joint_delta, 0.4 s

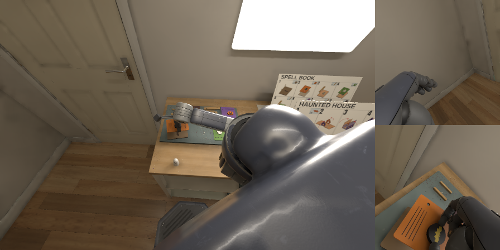R joints 74 53 -95 114 22 -87 69, 446 -295 71, -2 3 -100, 84 -54 -4, 17, tips 17 24 107, 17 68 108, 6 45 63, -10 42 56, -22 41 51. L joints 96 46 -25 136 68 -110 27, 310 392 299, 35 -11 -93, -84 -48 -25, 96, tips 15 12 123, 21 -106 124, 4 -106 125, -13 -107 122, -28 -104 102. Torso joints 573. Base. Head -41 52. Camera 89 -50 627, 46 -41 -79, -66 -75 0

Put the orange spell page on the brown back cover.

R493492494509489487512485t500504498i501493497m500500500r499500501l501499501 B500500500 E500500
